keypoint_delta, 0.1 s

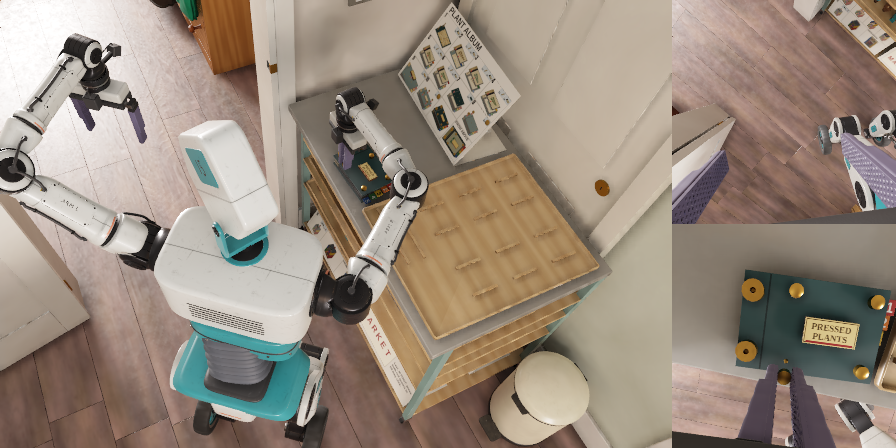R 87 1403 1074, 0 100 0, 50 0 -87, 15. L -498 1163 969, 0 100 0, 97 0 -26, 128. Base. Camera 1476, 4 85 52, 100 -4 0

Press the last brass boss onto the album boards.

R510503504507500488492500514 L500500500 B500500500
